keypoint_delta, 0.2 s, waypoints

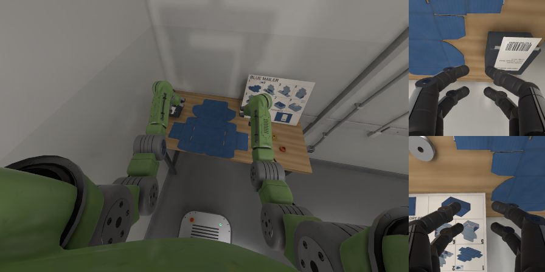R 275 630 590, 11 84 53, -98 0 20, 43, tips 18 -30 146, 18 29 146, -18 29 146, -18 -29 146. L -172 630 682, 11 84 53, -98 1 20, 22, tips 18 19 147, 18 -19 147, -18 -19 146, -18 19 146. Base. Head 8 56. Camera 1669, 0 83 56, 100 0 0

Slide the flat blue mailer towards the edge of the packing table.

R500522500504500500495500502t500499500i500500500m500500500r500500500 L500522500504500500495500502t500500500i500501499m500500500r500500500 B500500500
